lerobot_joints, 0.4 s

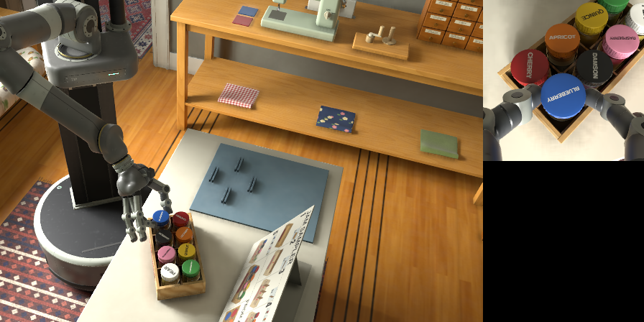R joints 45 68 50 125 23 -29 17, 617 123 885, 55 40 -73, 58 -81 0, 43, tips 0 -35 176, 30 100 175, 0 32 178, -30 94 177. Torso joints 854. Base. Camera 1603 -92 2087, -65 31 -69, 35 93 8
{"j1.pos": 44.9, "j2.pos": 67.7, "j3.pos": 49.7, "j4.pos": 124.6, "j5.pos": 22.8, "j6.pos": -29.2, "j7.pos": 16.8, "grip.pos": 28, "thumb_x.pos": 0.0, "thumb_y.pos": -35.0, "thumb_z.pos": 175.8, "index_x.pos": 30.3, "index_y.pos": 99.6, "index_z.pos": 174.8, "middle_x.pos": 0.0, "middle_y.pos": 31.7, "middle_z.pos": 177.9, "ring_x.pos": -30.3, "ring_y.pos": 94.2, "ring_z.pos": 176.5, "t1.pos": 854.1, "forward.pos": 0.0, "left.pos": 0.0, "turn_left.pos": 0.0}

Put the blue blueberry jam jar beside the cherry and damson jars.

{"j1.pos": 44.7, "j2.pos": 70.6, "j3.pos": 48.8, "j4.pos": 123.5, "j5.pos": 21.3, "j6.pos": -30.5, "j7.pos": 16.8, "grip.pos": 19, "thumb_x.pos": 0.0, "thumb_y.pos": -20.2, "thumb_z.pos": 171.9, "index_x.pos": 30.3, "index_y.pos": 99.5, "index_z.pos": 174.9, "middle_x.pos": 0.0, "middle_y.pos": 10.3, "middle_z.pos": 171.5, "ring_x.pos": -30.3, "ring_y.pos": 94.9, "ring_z.pos": 176.1, "t1.pos": 854.3, "forward.pos": 0.0, "left.pos": 0.0, "turn_left.pos": 0.0}
